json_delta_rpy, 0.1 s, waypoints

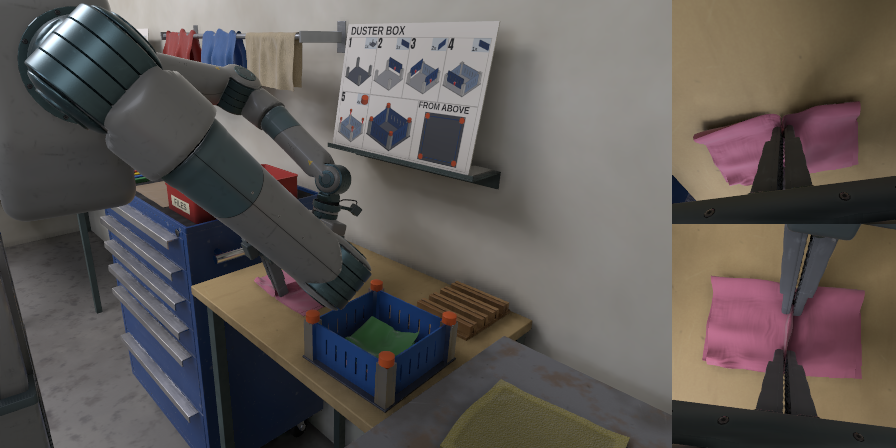R 453 76 867, 30 2 -95, 4 -100 0, 4. L 531 78 867, -29 -1 -96, 4 -100 0, 4. Base. Camera -32 -847 1428, 54 77 -36, 82 -57 1

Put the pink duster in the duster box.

{"right": {"position": {"x": 0.0, "y": 0.1, "z": 6.0}, "rotation": {"roll": -0.5, "pitch": 0.4, "yaw": 0.7}, "grip": 0.00}, "left": {"position": {"x": 0.0, "y": 0.1, "z": 6.0}, "rotation": {"roll": -0.3, "pitch": -0.2, "yaw": 0.7}, "grip": 0.00}, "base": {"forward": -0.3, "left": 0.1, "turn_left": 0.0}}
